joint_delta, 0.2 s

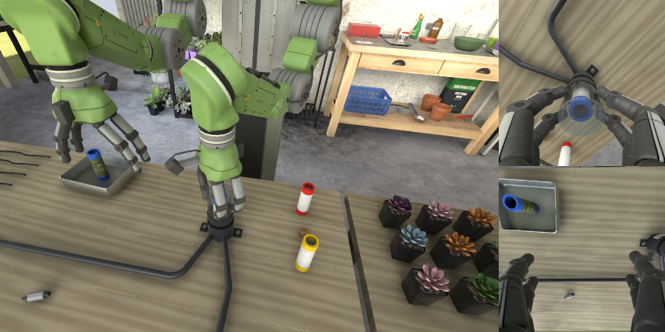R joints 2 -8 69 57 106 163 13, 511 -213 175, 0 0 -100, -2 100 0, 126, tips 19 -74 146, 18 73 147, -18 73 147, -18 -74 146. L joints -22 21 11 85 110 160 171, 515 22 106, 0 0 -100, -77 -63 0, 40, tips 19 28 146, 18 -28 146, -18 -28 146, -18 29 147. Torso joints 747. Base. Camera 842 121 477, -77 -10 -63, -17 98 5

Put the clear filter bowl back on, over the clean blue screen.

R500499501500500500500500i500500500m500500500r500500500 L499499502500498502499485t499490498i500515496m500516496r500483495 B500500500
